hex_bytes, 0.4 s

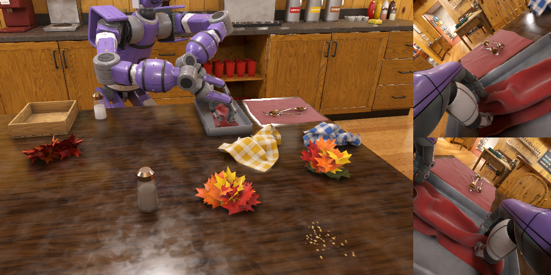R 64 478 1137, 17 98 3, 97 -17 18, 11, tips 16 39 121, 21 63 124, 4 66 124, -12 66 122. L 54 473 1308, 17 98 3, -97 18 -18, 29, tips 15 -25 124, 21 -70 125, 4 -69 125, -12 -69 121. Base. Camera 1258, 0 44 90, 100 0 0

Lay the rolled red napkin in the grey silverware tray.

808823803800800800FFF7FD8278087FF7CB8068007D38088007CB8008047D77F9800800800D338027857E98058477ED7FF81F7EC800839800800800800
